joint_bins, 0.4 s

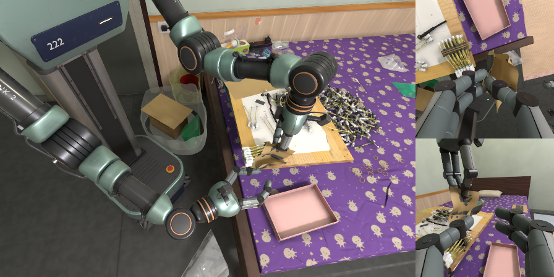R joints 29 -8 47 90 -62 -16, 644 54 860, 39 92 0, 92 -39 0, 30, tips 0 -24 145, 12 23 146, -12 23 146. L joints 48 -8 62 -5 -111 118, 636 170 887, 0 -1 -100, 40 -92 1, 0, tips 0 8 146, 12 -4 146, -12 -3 147. Torso joints 679. Camera 683 -233 1390, -35 47 -81, 79 61 1

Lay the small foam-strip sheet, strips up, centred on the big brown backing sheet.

122 138 140 132 121 134 61 128 128 128 128 128 128 128 128 128 128 128 128 128 128 128 0 128 128 128 128 128 128 128 128 128 128
